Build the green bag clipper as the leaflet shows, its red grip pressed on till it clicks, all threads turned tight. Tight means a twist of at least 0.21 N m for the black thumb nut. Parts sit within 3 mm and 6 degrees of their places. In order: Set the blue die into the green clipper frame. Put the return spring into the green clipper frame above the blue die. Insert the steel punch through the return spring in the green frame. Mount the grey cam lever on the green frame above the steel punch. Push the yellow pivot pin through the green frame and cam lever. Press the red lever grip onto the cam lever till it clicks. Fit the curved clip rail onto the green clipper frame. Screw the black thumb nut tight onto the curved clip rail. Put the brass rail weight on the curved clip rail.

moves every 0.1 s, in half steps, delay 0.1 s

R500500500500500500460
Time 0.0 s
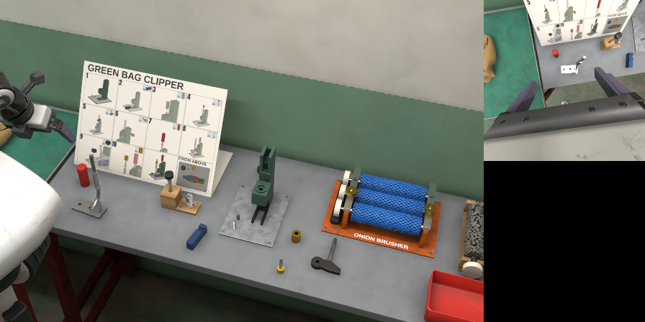C543 R389749539522589540595489472110e306732470

R506494499500500500460
R515486495500500500460
R542486487496502501500
R573496478492504500460e520462553
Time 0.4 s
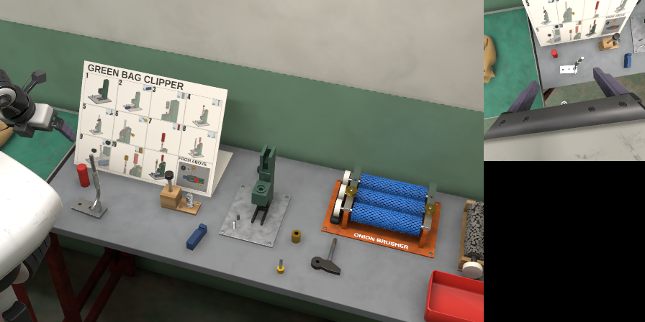C543 R391747539522589540595489472099e307731471

R600518472490506500460e532456573
R615538471488506503461e544454589
R618554468488508503500e558460598
R615564465489508504500e565468601
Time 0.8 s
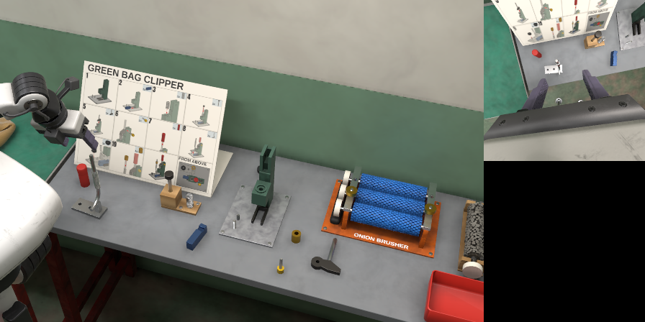C543 R411751533522592532594488469060e313723485

R609572462491508506500e575474601
R607576463491508506500e585478600
R605578465493510506500e597482598
R603582466495510507500
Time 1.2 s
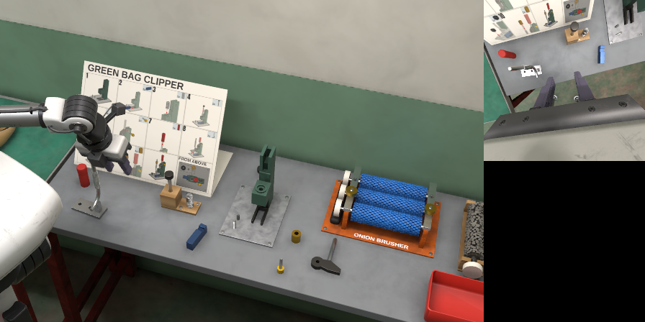C543 R433766525520595525593490465038e328716505

R601584466500510508500
R600586468500510508500
R596588469501510506500
R593592468501510506500
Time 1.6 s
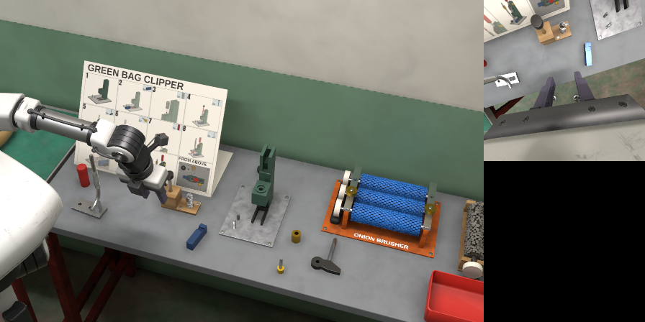C543 R452783518516596522591495459038e352716524

R584590470503510505500e627534548
R572586472505510505500e614534535
R551570481505508503500
R532550489
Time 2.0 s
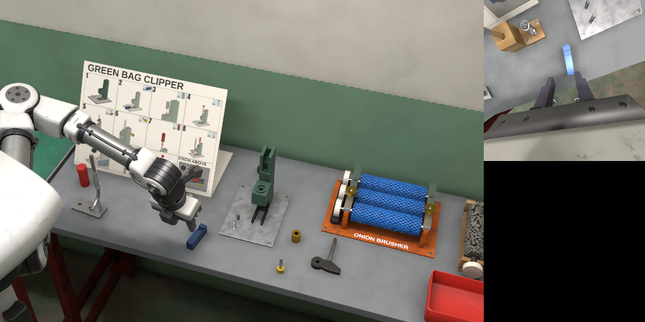C543 R468801512513596524588500452038e377722534

R516526499
hold
R500502500
hold
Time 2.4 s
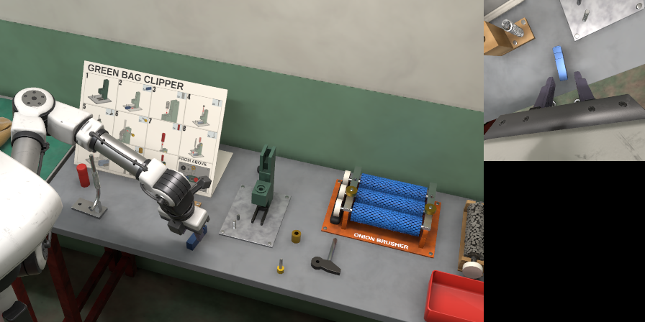C543 R471806512513596524588500452038e384726536

hold
R497512503
R495526505500502500500
R495542507
R497546507
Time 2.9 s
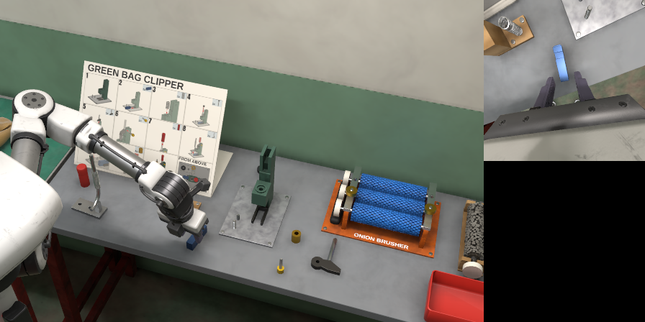C543 R470809512514596524587500451038e384728536

R501542504
R501532504
R500520502
hold
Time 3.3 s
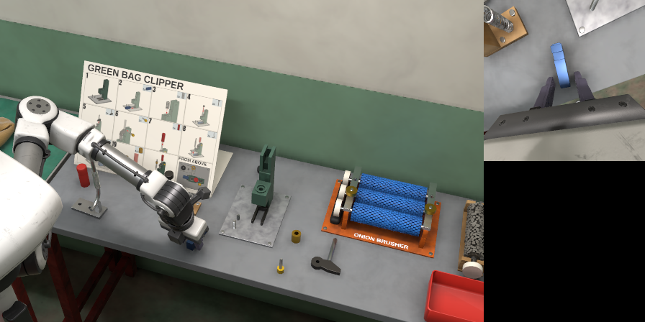C543 R470817513514596524587500451038e384733536

hold
hold
R500500500500500500462
hold
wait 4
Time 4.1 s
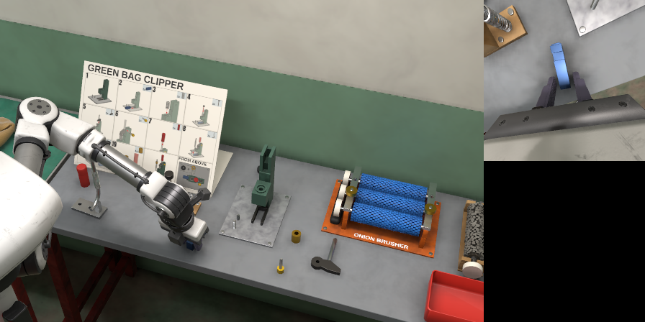C543 R470817513514596524587500451026e384733536

hold
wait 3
R500486500
R504472499
R520450498502498500500
